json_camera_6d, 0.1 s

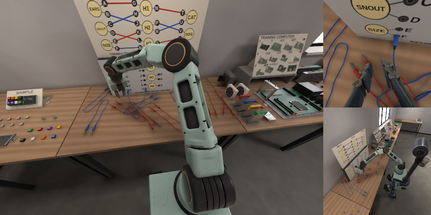R -290 -91 770, -21 39 90, 85 -38 36, 26. Base. Head -7 47. Camera 592, 0 -68 -73
{"arm": {"position": [-0.290, -0.091, 0.770], "rotation": [-0.485, -0.838, 0.251, 0.849, -0.383, 0.364], "gripper": 0.026}, "base": [0.000, 0.000, 0.000], "head": [-0.127, 0.826]}

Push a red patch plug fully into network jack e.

{"arm": {"position": [-0.314, -0.071, 0.774], "rotation": [-0.653, -0.740, 0.165, 0.706, -0.514, 0.488], "gripper": 0.026}, "base": [0.000, 0.000, 0.000], "head": [-0.127, 0.824]}
